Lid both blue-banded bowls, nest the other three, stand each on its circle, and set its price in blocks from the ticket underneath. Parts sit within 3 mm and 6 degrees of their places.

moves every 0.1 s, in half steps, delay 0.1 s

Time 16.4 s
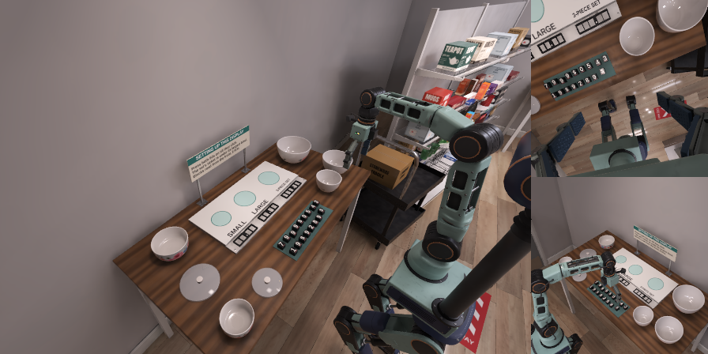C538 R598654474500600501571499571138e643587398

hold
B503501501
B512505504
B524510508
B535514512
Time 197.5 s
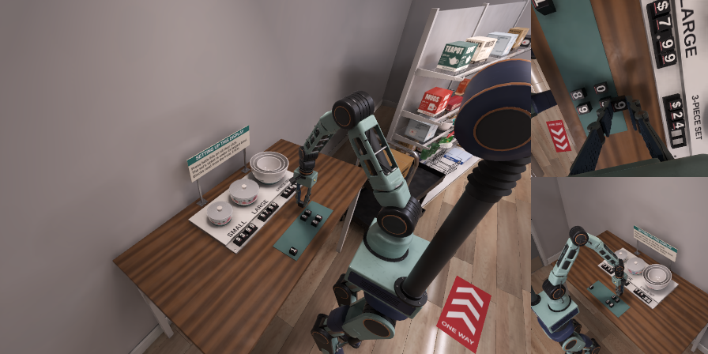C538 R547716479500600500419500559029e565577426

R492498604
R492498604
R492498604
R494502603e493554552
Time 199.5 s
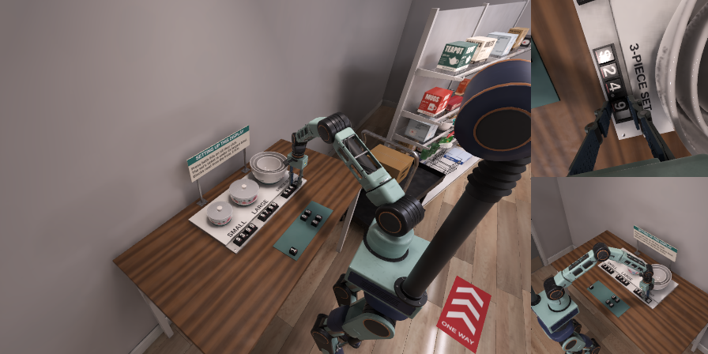C538 R544725524500600501419500559037e562606455

hold
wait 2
R501472497
R504448488
R516458454
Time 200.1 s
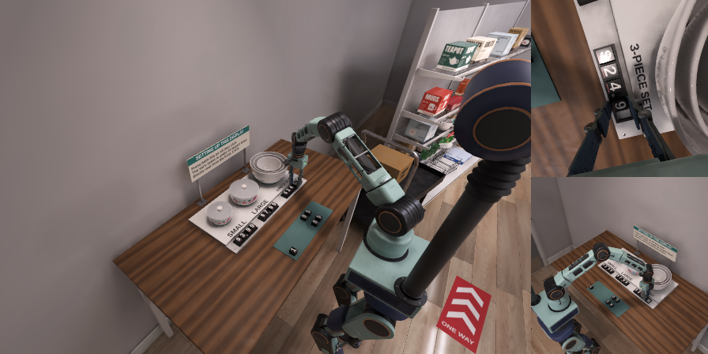C538 R544723524500600501419500559037e563604454

R530482420e505436452
R538496403e506436446
R539500400500500500503
R539502400
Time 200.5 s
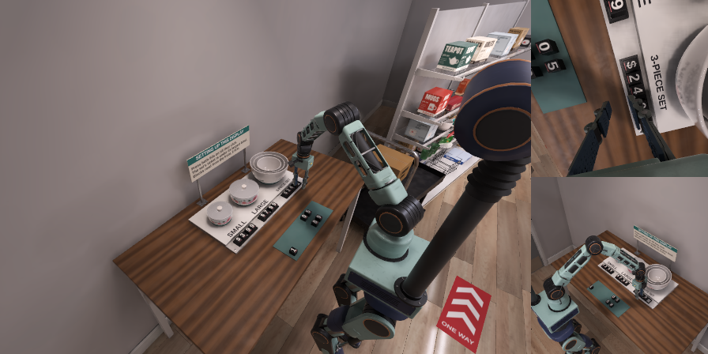C538 R549718510500600501420499559037e565591444

R538502403
R539504400
R540504402
R538504403
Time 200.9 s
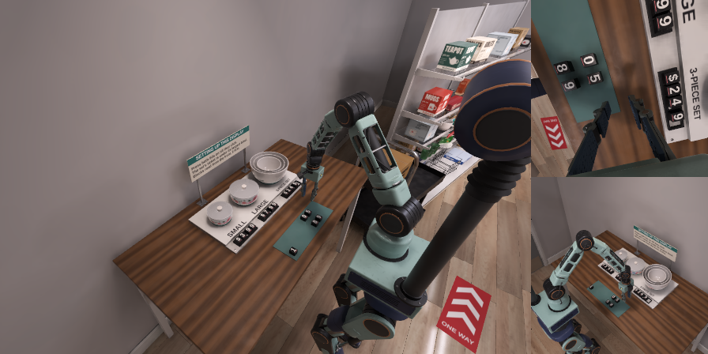C538 R558718488499600502419498559040e570579434

R537504406
R531502421497498499500
R524502440e507486477
R513502468e498494485
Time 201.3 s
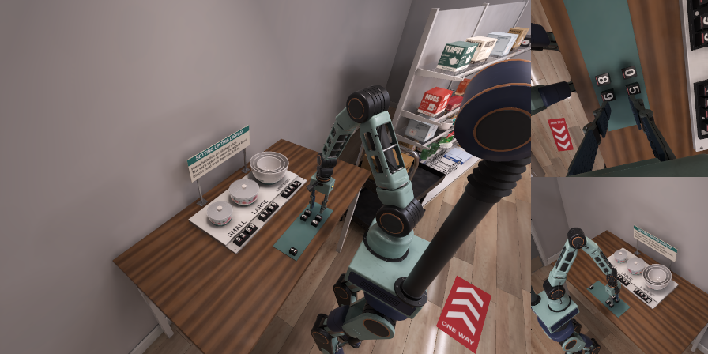C538 R566719468499600502419498559040e576572427

R502502489e498500497
Re498502501
hold
R500502500
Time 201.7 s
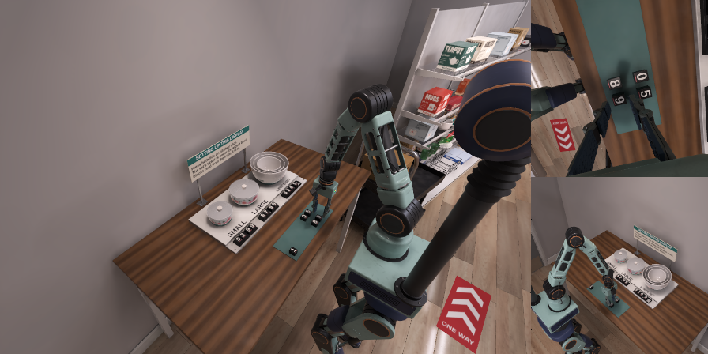C538 R568719463499600501419499558040e576571425

R501516502499502498500
R501530502
R500534500
R502530499500500500485
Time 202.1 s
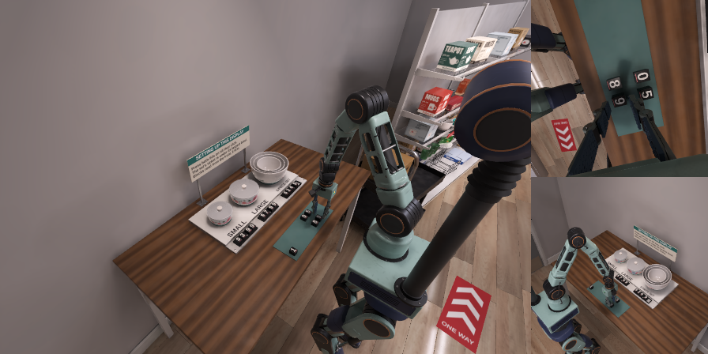C538 R567723464500600500419500559040e574573428

R500520500
hold
R500502500
hold
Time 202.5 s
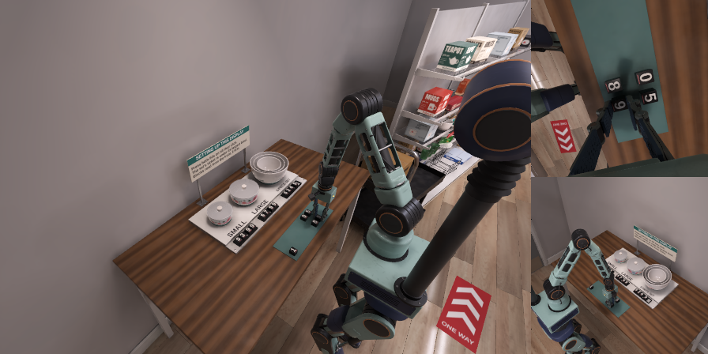C538 R568727464500600500419500559029e573576432

R500500500500500500495
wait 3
R500474500
R497448507
R490448532
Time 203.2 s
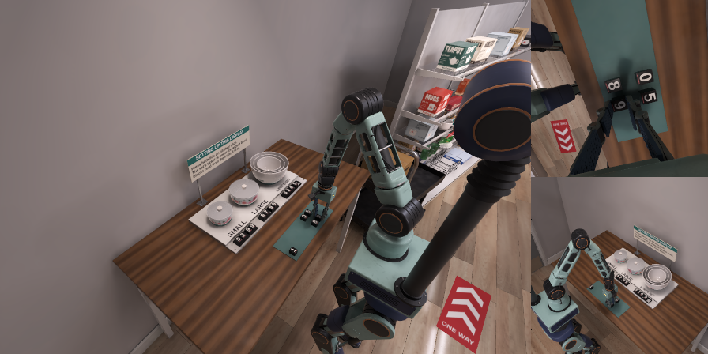C538 R568725464500600500419500559029e574575430

R481464564
R476482586
R474492594
R473496595
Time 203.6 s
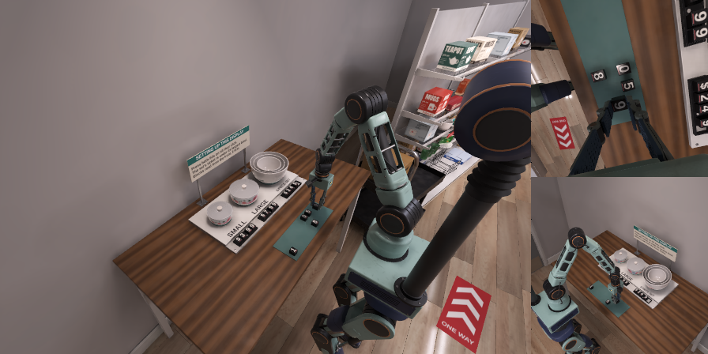C538 R564716476501600500419501559029e574574428

R470498595e476538541
R471498596e476542541
R471498596
R472498598
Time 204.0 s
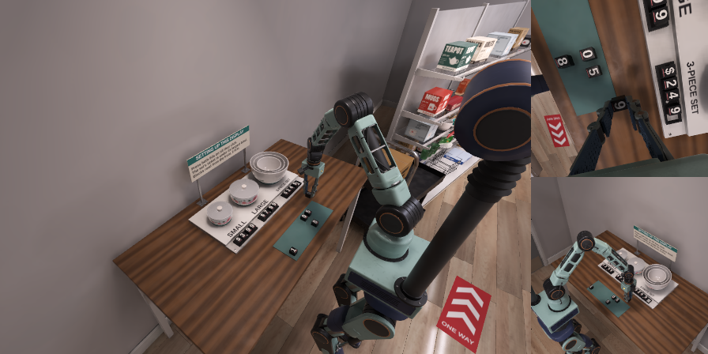C538 R558716497501600499419501559029e569582438

R473498595
R472502594
R473506593
R478514578
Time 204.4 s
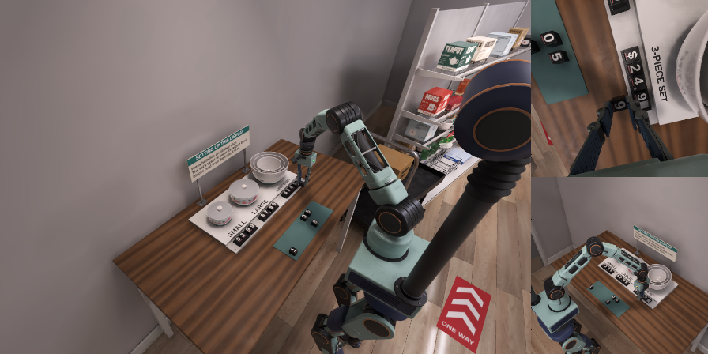C538 R552715518501600499420501559029e566594449

R485516555
R491510527
hold
R498500501
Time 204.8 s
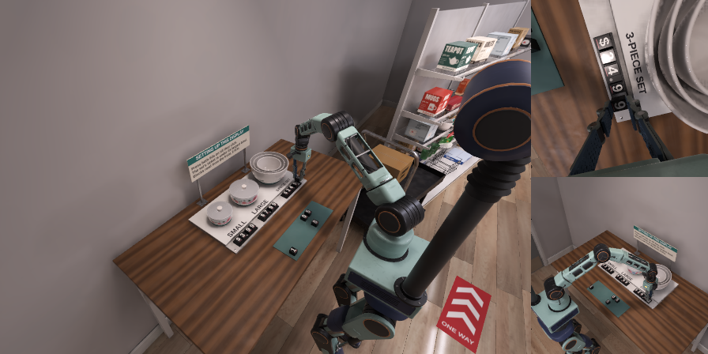C538 R548718530501600500420501559029e565605456

hold
R500504500
R500516500
R498530501
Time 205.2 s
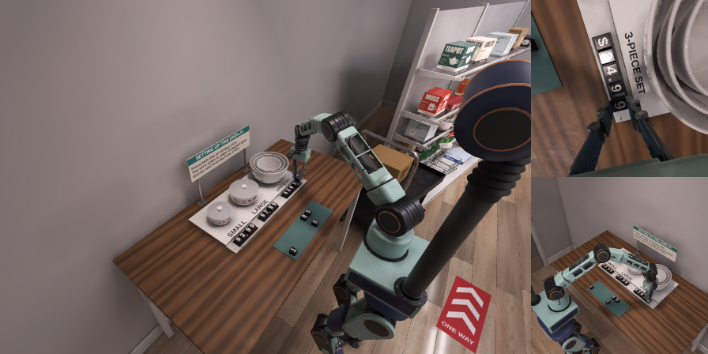C538 R548718530501600500420500559029e565605456

R498534501501500502500e492518505
R500526500
R500514500
R500506500500500500510
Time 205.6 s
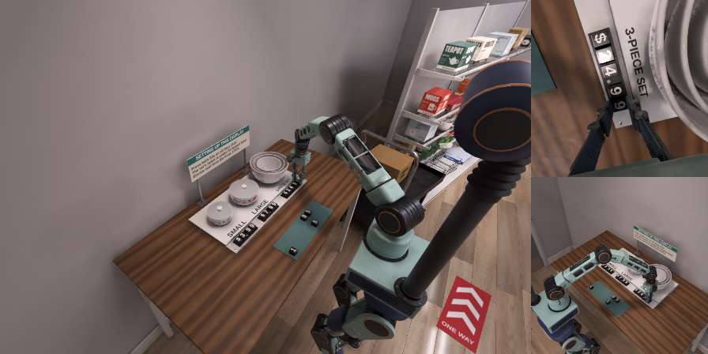C538 R548724530500600501419500559029e564608457

R500504500500500500509
hold
hold
hold
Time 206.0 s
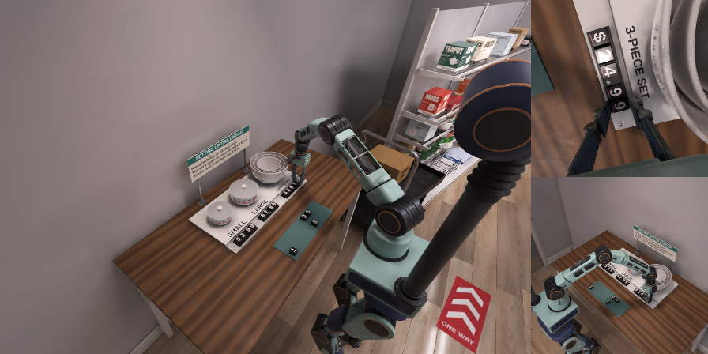C538 R548725530500600501419500559038e564609458

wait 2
R498476501
R500448500500500500507
R501422494498502501500
R505412485497504502521
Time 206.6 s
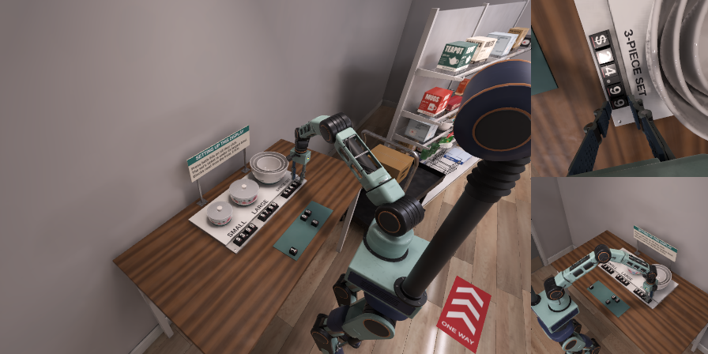C538 R547720530500600501420499559040e565606456

R508412476495508503500
R510416468493510507530
R513434461491512508500
R514452458489512509535
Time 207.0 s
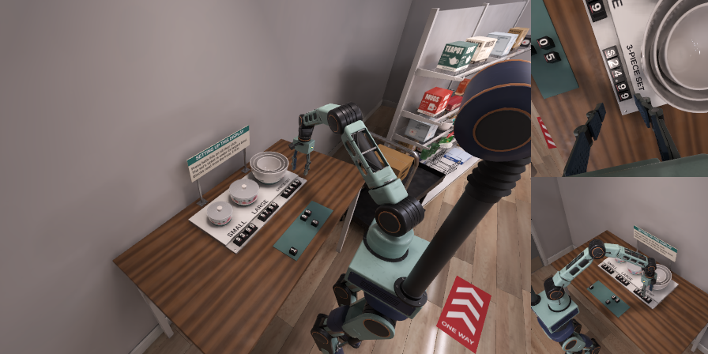C538 R549701525496600498423499564067e570593450

R513464456489514509500e516466476
R514464455489514509530e517466475
R516464454488512507500
R516464454488514507531
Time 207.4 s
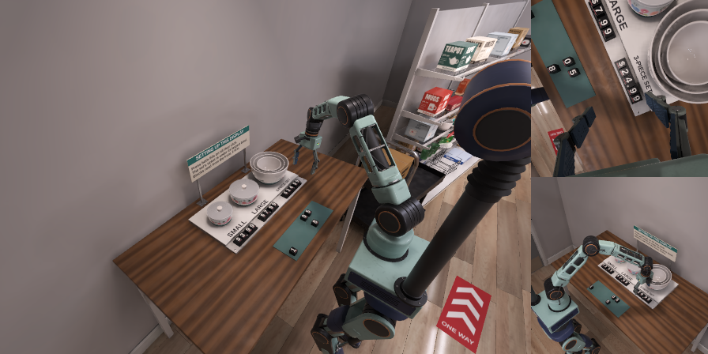C538 R552692516489599492430498571107e574584444

R512466459491512508500
R509472466493510507500
R506484480
hold
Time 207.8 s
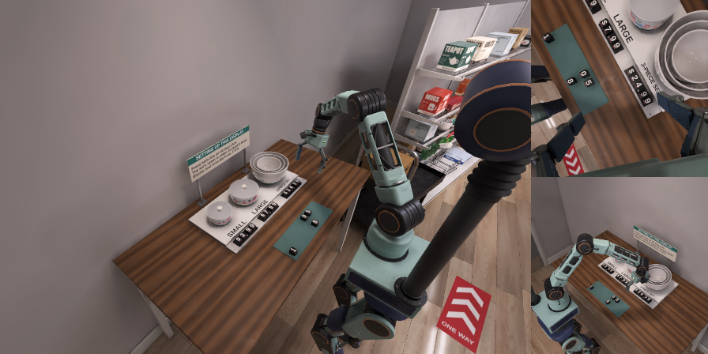C538 R555684507482597487437499577138e580578439

hold
hold
hold
hold
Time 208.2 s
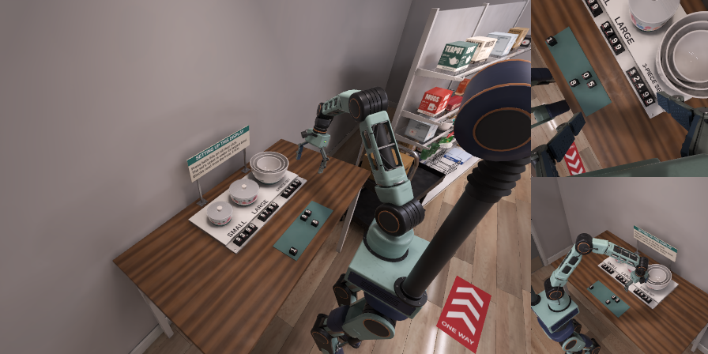C538 R556684506482597486437499578138e580577438

hold
hold
hold
hold
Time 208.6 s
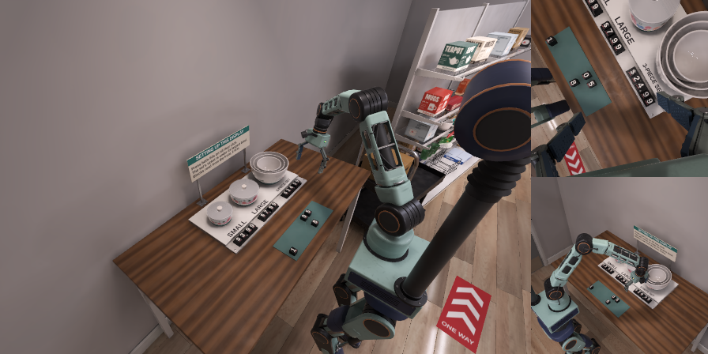C538 R556684506482597486437500578138e580577438

hold
hold
hold
hold
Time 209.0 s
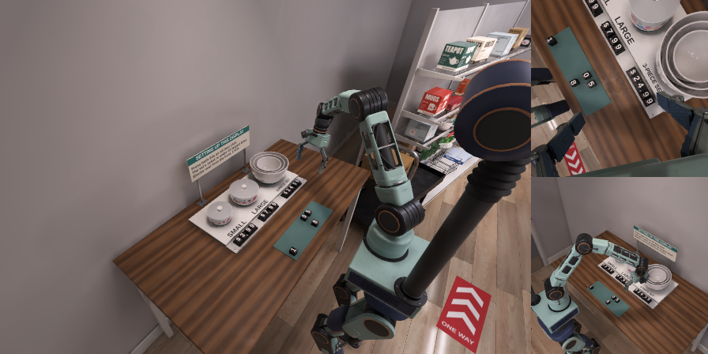C538 R556684506482597486437500578138e580577438

done
